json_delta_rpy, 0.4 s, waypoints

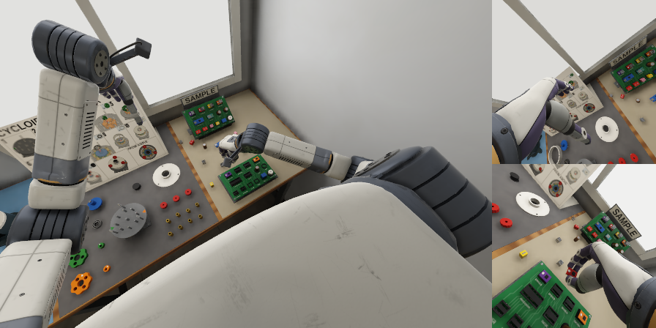R 474 -193 77, 0 0 -100, 95 30 0, 13, tips 15 33 124, 24 61 125, 6 60 125, -10 41 57, -22 41 52. L 610 19 335, 0 0 -100, -100 0 0, 96, tips 15 12 123, 21 -106 124, 4 -106 125, -13 -107 122, -28 -104 102. Base. Camera 107 -36 690, 44 -27 -86, -53 -85 0

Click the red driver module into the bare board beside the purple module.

{"right": {"position": {"x": -31.4, "y": -12.8, "z": -28.9}, "rotation": {"roll": -0.1, "pitch": 0.0, "yaw": -16.9}, "grip": 0.00, "thumb": {"thumb_x": 0.4, "thumb_y": 7.0, "thumb_z": -1.5}, "index": {"index_x": -0.7, "index_y": -2.1, "index_z": -0.6}, "middle": {"middle_x": -0.2, "middle_y": -3.3, "middle_z": -1.3}, "ring": {"ring_x": -0.1, "ring_y": -0.3, "ring_z": 0.5}, "little": {"little_x": 0.3, "little_y": 0.0, "little_z": -0.1}}, "left": {"position": {"x": 0.0, "y": 0.0, "z": 0.2}, "rotation": {"roll": 0.1, "pitch": 0.0, "yaw": 0.0}}}
